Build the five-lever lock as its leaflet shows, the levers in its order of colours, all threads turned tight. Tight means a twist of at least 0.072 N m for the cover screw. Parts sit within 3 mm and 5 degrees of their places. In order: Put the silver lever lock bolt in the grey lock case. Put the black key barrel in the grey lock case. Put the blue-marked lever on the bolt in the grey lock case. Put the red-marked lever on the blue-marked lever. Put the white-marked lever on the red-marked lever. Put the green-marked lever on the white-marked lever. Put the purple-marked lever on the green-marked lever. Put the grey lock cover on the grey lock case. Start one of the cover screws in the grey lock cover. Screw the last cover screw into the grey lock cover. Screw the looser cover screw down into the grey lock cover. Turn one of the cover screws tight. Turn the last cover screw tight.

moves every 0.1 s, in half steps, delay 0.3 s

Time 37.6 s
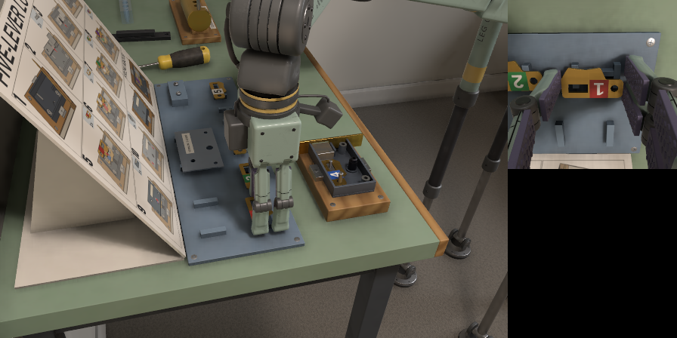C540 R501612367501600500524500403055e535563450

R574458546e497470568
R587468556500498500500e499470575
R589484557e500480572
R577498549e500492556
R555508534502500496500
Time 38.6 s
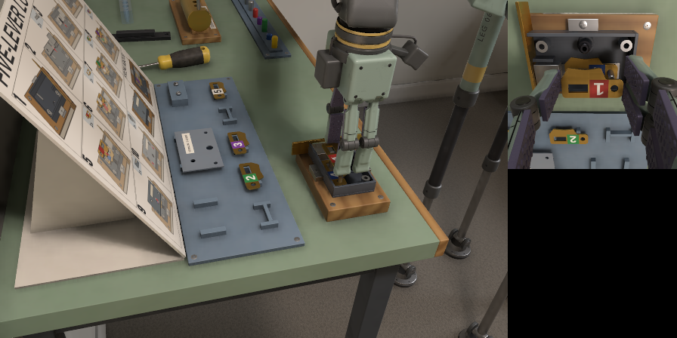C540 R528603384500600500525500403055e535556473

R498506499
R496510498
R496512498500502500500
R499510497
R500508500
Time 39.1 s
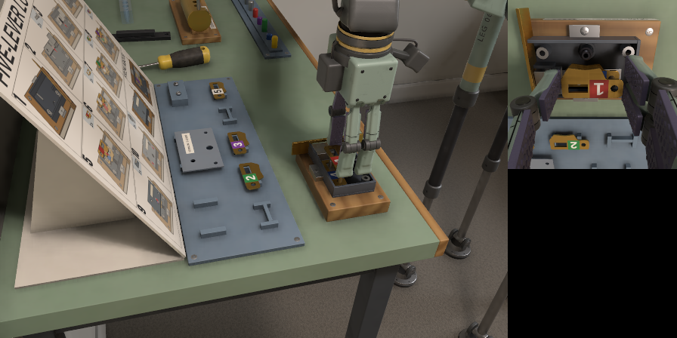C540 R528604384500600500525500403055e535557473

R502506501
hold
R500502500
hold
hold
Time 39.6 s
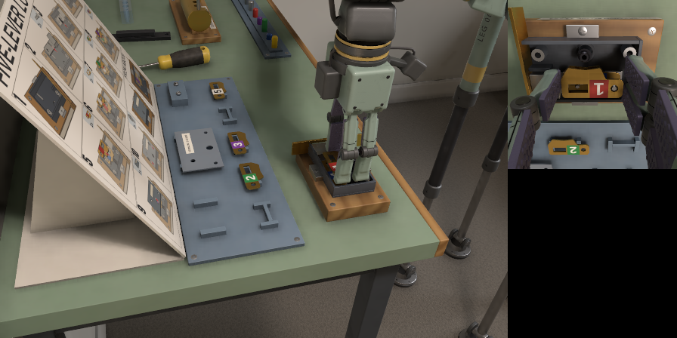C540 R528606384500600500524500403055e534558473

hold
R500500500500500500510
R500500500500500500506
hold
hold
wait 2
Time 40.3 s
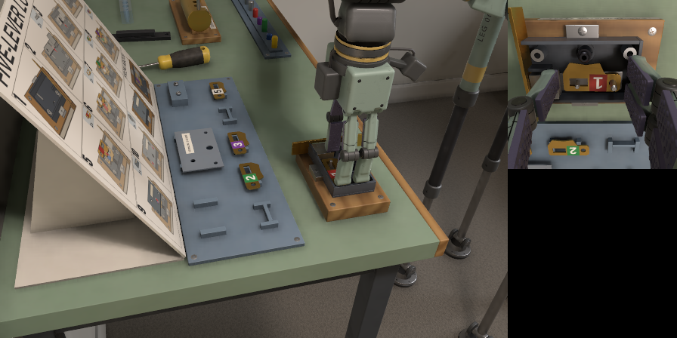C540 R528606384500600500524500403061e534558473

R496490505500500500505
R490480513501500503500
R474474537498500510500e508482538
R457476560497498518500e513478566
R442482582495498528500e520482593
R434492591492500534500e525490606
R433498593493500532500e530498606
